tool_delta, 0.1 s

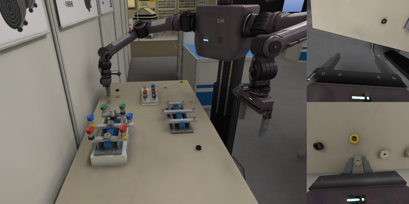R -324 577 1340, 0 100 0, 8 0 -100, 27. L 356 419 664, 0 100 0, -20 0 98, 110. Base. Camera 609, -1 44 90, 100 2 0

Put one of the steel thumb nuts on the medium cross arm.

R533535483500500488475 L500500500500500500500 B500500500
